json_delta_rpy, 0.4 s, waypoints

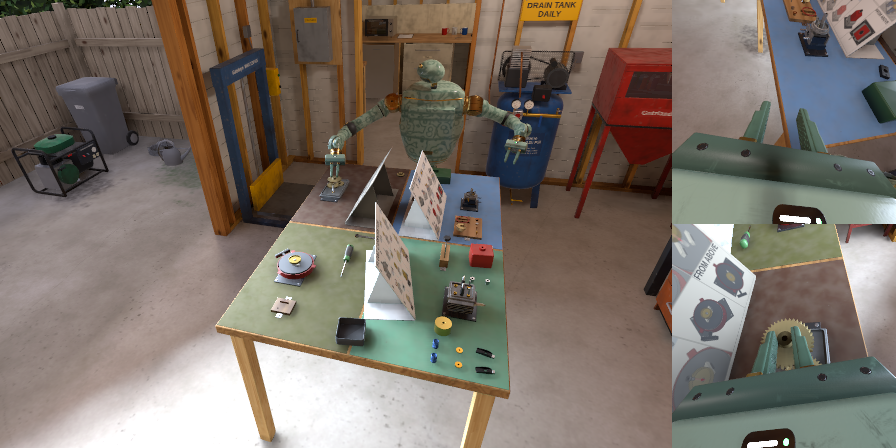R 638 -481 121, 81 12 -57, 15 -99 0, 21. L 324 464 129, 76 -28 -58, -35 -94 0, 38. Base. Camera 2567 92 1150, -79 -24 -56, -26 97 -5

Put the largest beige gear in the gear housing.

{"right": {"position": {"x": 7.2, "y": -7.6, "z": -16.5}, "grip": 0.11}, "left": {"position": {"x": -0.4, "y": 0.3, "z": -0.2}}, "base": {"forward": 0.0, "left": 0.3, "turn_left": 0.0}}
